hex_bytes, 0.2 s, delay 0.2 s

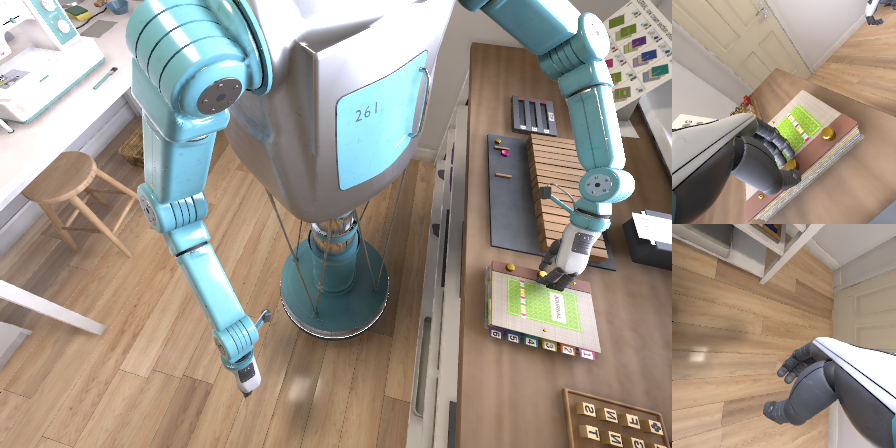R -240 845 122, -49 84 24, 40 46 -79, 40, tips 15 19 125, 21 74 125, 4 75 126. L 476 655 293, 1 100 0, 28 0 96, 18, tips 16 -30 125, 24 -63 126, 6 -62 125. Base. Camera 1464, 0 84 55, 100 0 0

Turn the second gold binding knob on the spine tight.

80080080080080080093F8008008008008008008008008008008008007F57FB7E0FFF7FF8267F780182B8028017EF802800800800
